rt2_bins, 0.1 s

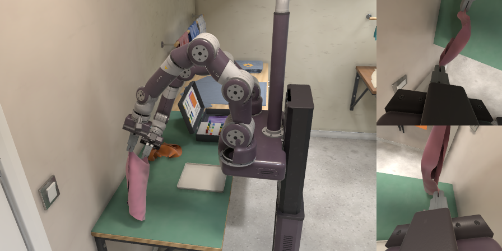R 490 62 228, 14 86 -49, 90 10 43, 2. L 468 210 381, 35 17 -92, -93 -8 -37, 2. Base. Camera -45 1204 1040, 24 -85 -47, -97 -24 -6

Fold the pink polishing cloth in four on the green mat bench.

0 127 124 132 120 119 124 254 128 130 125 128 128 128 255 128 128 128
